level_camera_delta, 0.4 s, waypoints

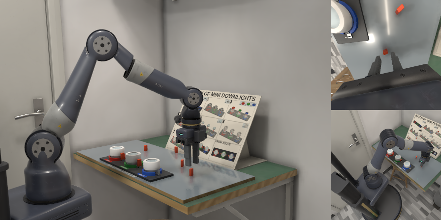R 81 388 1288, 0 100 0, 67 0 74, 30. Base. Camera 453, 0 16 99, 100 3 0

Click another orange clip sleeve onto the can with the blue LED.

R498529502500487500500 B500500500
